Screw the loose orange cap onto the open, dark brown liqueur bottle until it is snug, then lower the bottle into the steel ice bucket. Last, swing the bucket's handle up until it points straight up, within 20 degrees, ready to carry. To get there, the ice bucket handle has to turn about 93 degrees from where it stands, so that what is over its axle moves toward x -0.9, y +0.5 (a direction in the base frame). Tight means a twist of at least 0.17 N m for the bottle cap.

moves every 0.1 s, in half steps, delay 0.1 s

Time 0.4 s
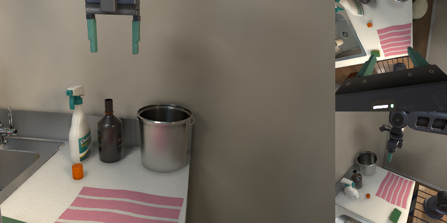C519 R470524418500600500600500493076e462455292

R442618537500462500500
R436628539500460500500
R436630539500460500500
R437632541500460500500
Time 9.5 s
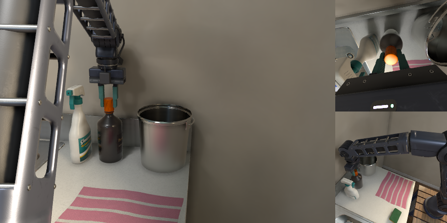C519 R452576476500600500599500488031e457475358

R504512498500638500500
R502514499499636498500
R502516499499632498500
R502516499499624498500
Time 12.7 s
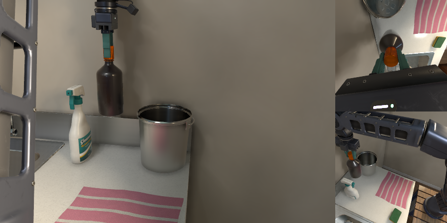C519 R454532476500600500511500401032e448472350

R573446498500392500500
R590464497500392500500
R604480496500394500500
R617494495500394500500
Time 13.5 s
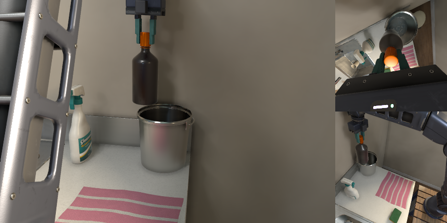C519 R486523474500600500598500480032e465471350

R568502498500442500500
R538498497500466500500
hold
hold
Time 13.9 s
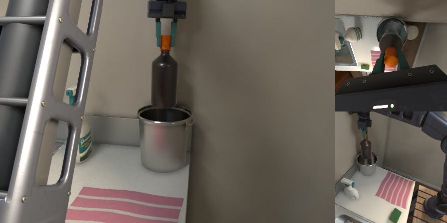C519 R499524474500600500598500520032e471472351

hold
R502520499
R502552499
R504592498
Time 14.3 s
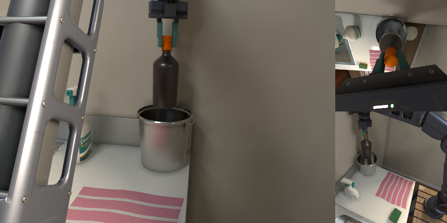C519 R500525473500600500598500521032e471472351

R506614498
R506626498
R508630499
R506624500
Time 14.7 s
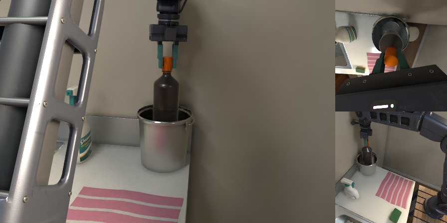C519 R501544473500600500598500521032e472472352

R506612498e498512522
R504584498e497510519
R501556497e495508515
R502536499
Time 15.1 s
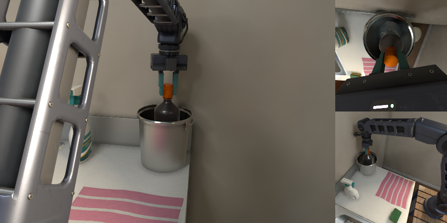C519 R502565473500600500598500521032e472474356

R501526497
hold
R499502498
hold
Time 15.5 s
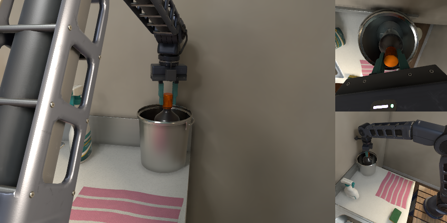C519 R502571473500600500598500521032e472475357

hold
R500504500500500500516
hold
hold
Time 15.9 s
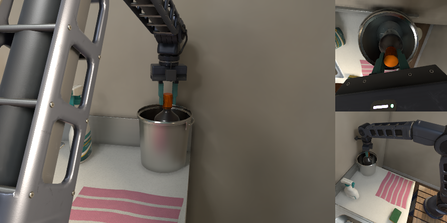C519 R502571473500600500598500521032e472475357

hold
R500500500
hold
R500486500
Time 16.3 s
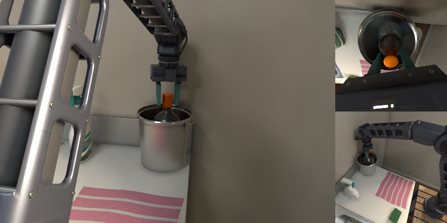C519 R502572473500600500598500521048e472475357

R500460500
R507434501503500507500
R517416504505502517500
R536418509508506536500
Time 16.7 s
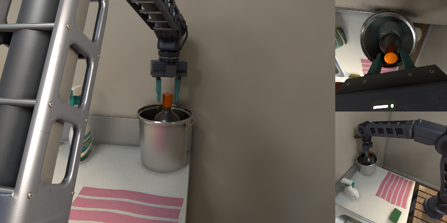C519 R502566473500600500598500521048e472474356

R556424514515508557500
R572464518518510570500
R581520518520510574500
R578574520517508571500
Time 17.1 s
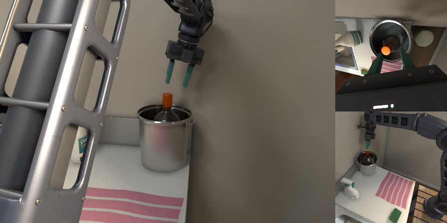C519 R510554475473596509595525518048e483475354

R575600519515508567500
R570600517513508562500
R562590513511506554500
R541568509508504540500
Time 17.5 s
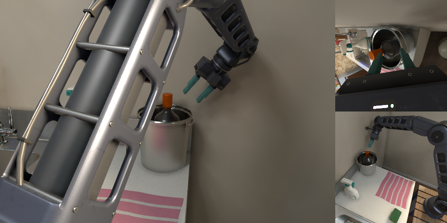C519 R523567478439577520579558518048e503484360

R512548508506502524500
R492526506
R487514505
hold
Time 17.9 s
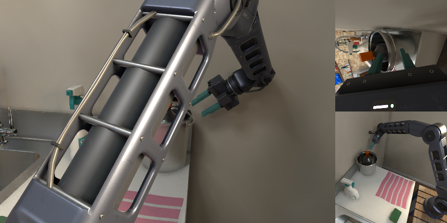C519 R527577479427564524568571520048e513492364

hold
hold
hold
R478512505
R458522509500498500500
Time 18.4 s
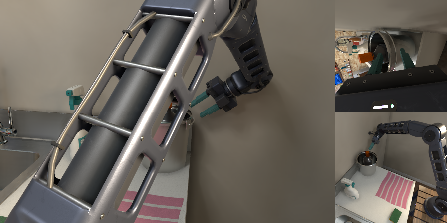C519 R526578480427564524568571520048e513492364

R449530513
R461524510
R476514506
R487504501502500499500
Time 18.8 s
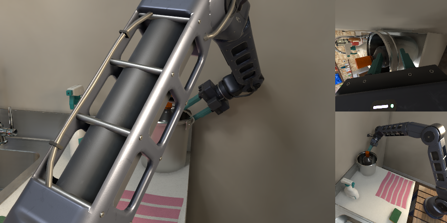C519 R520582481426564523568571520048e511492366

R495488498510500498500
R498476496520500496500
R500462496530500494500
R500456494536500494500
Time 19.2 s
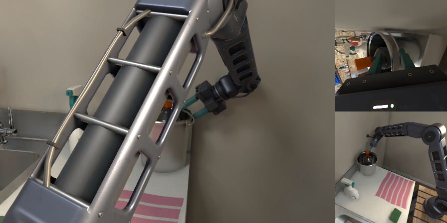C519 R518581481427563526568569524048e511491364

R495454489543498493500
R492454482546498492500
R484458476550494490500e485456439
R480460472550492490500
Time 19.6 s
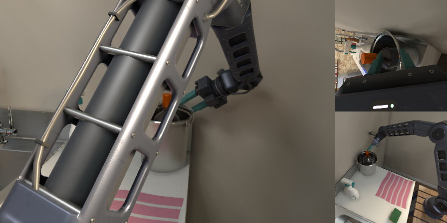C519 R518574480430559540571558539048e510484355

R476466469550488490500
R477468464549488488500
R475472461548486486500
R473474457548484485500
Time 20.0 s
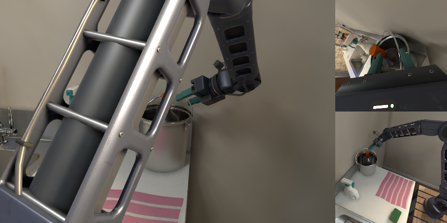C519 R514568475431550552572539558048e507477345

R473482457545482483500
R475486456542482482500
R475494461539484484500
R478496464532484484500
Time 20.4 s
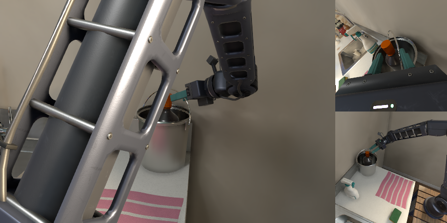C519 R509564468430542558568514572048e506473337

R484500472523488488500
R490500482516492491500
R496500491
R497500497504498498500
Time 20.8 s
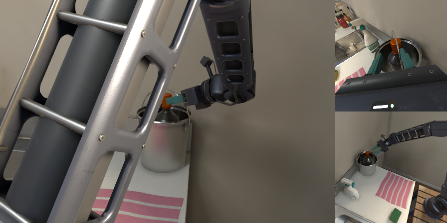C519 R506564463429538559563496578048e505471333

hold
hold
hold
R524486490500500500527
R549470477
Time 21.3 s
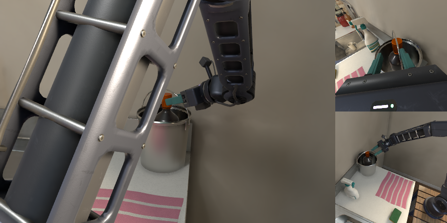C519 R506564462429538559562494578048e505471333

R574444459
R577426446
R570424445
R556434453
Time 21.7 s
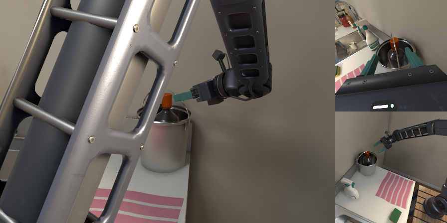C519 R515556456429538560562494578075e504469329

R534460473
R516480487
hold
R500500500
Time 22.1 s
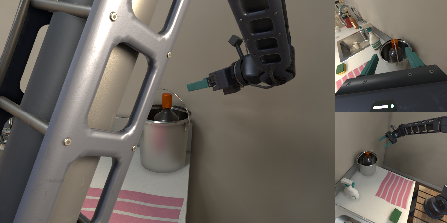C519 R523548450429538560562494578075e502467324

hold
hold
hold
hold
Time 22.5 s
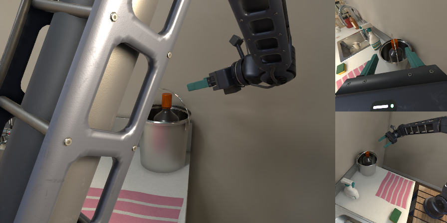C519 R523548450429538560562494578075e502467324

hold
hold
hold
hold
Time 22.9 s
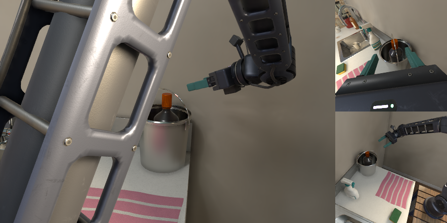C519 R523548450429538559562494578075e502467324

done
